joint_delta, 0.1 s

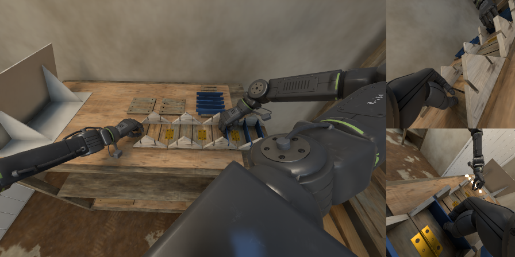R joints 59 113 -90 117 134 -45 -85, 279 -418 47, 1 3 -100, 50 86 3, 0, tips 14 35 103, 17 46 105, 3 42 104, -11 39 101, -23 42 91. L joints 92 4 -127 74 45 11 53, 534 -162 37, 10 -41 -90, -22 88 -43, 0, tips 12 -31 105, 13 -49 105, 5 -37 62, -8 -34 56, -18 -33 50. Torso joints 721. Base. Head -44 50. Camera 104 -54 527, 46 -44 -77, -70 -72 0

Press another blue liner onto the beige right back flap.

R498488488492500510494500t507542465i499474485m501488493r502496498l500500500 L498495496492500503502512t497513502i500500500m499500500r500500500l500500500 T499 B500500500
